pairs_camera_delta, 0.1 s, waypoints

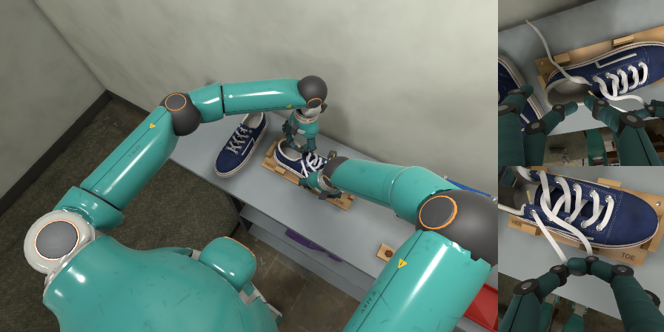R 194 65 867, 0 21 98, 97 24 -5, 14, tips 0 -17 146, 12 -8 133, -12 37 146. L 149 -61 884, 3 46 89, 64 67 -37, 37, tips 0 12 145, 12 -73 147, -12 -11 147. Base. Camera 1693, -10 -42 -90

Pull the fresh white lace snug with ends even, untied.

R: position x=-2 y=-5 z=+1 rotation rx=+0.1 ry=+0.2 rz=+0.5 grip=-1 thumb thumb_x=+0 thumb_y=+0 thumb_z=+0 index index_x=+0 index_y=+0 index_z=+0 middle middle_x=+0 middle_y=+1 middle_z=+0 | L: position x=+0 y=+0 z=+0 rotation rx=+0.1 ry=-0.1 rz=-0.3 grip=-1 thumb thumb_x=+0 thumb_y=+0 thumb_z=+0 index index_x=+0 index_y=+0 index_z=+0 middle middle_x=+0 middle_y=+0 middle_z=+0 | base forward=+0 left=+0 turn_left=+0.0
